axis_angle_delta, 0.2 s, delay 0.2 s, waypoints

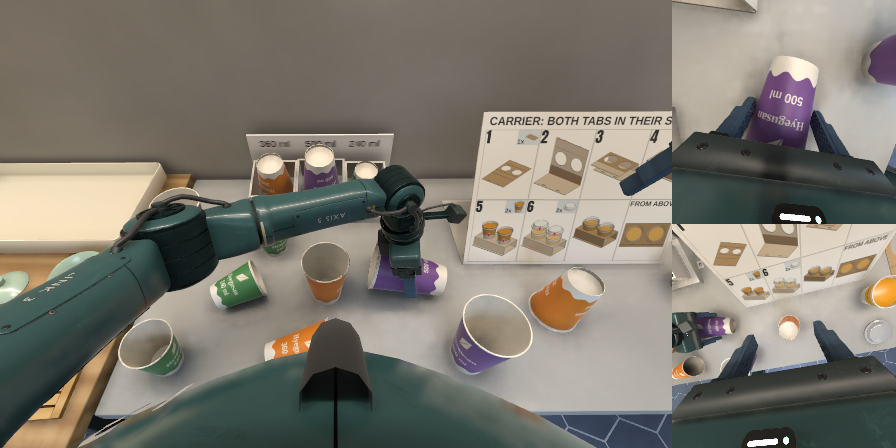R 403 -415 293, 29 1 -96, 0 -100 -1, 79. L 435 -143 42, -4 -26 -97, -99 13 1, 77. Base. Head 0 49. Camera 107 0 554, 66 0 -75, 0 -100 0

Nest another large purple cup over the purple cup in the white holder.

right position: 0.1 0.0 -0.1
left position: 0.0 -0.2 -0.8; rotation: -0.93 0.36 -0.01 0.1; gripper: 7.1
base: 0.0 0.0 0.0
head: -0.1 0.0
